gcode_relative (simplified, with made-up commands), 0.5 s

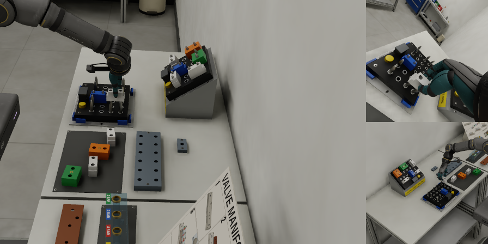R 488 112 103, 0 0 -100, 0 100 0, 17, tips 12 25 104, 18 54 105, 4 55 105. Base. Camera 568 -1222 880, 8 83 -55, 100 -5 8

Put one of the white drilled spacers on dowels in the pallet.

G91 G1 X0.4 Y-0.4 Z-33.9 A0.0 B0.0 C-0.5 S2.6
